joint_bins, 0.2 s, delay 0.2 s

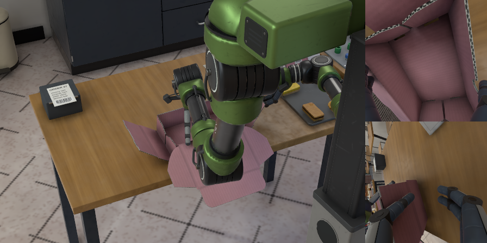R joints 22 7 80 84 -85 76, 582 -206 883, 43 56 -71, -18 -72 -67, 45, tips 0 -32 146, 12 31 146, -12 30 147. L joints -17 14 87 12 -64 165, 578 39 863, -5 -2 -100, 85 -52 -4, 126, tips 0 104 126, 12 -103 128, -12 -100 130. Torso joints 676. Base. Camera -667 764 2009, 69 -38 -62, -49 -87 -1

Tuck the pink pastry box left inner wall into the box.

115 130 122 137 133 125 90 128 128 128 128 128 128 128 128 128 128 128 128 128 128 128 255 128 128 128 128 129 128 128 128 128 128 128 128 128
